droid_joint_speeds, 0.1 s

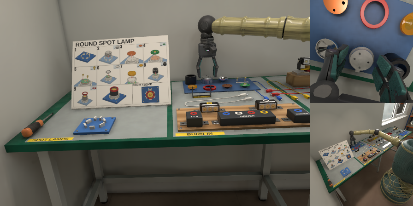R joints 99 44 86 69 95 94 -116, 913 -390 56, 0 0 -100, 63 78 0, 64. Torso joints 397. Base. Camera 62 479 367, 79 -51 -35, -56 -82 -7

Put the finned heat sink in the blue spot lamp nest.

[-0.02, 0.01, 0.01, 0.03, -0.02, -0.01, 0.02, 0.43, -0.001, 0.000, 0.000, 0.00]
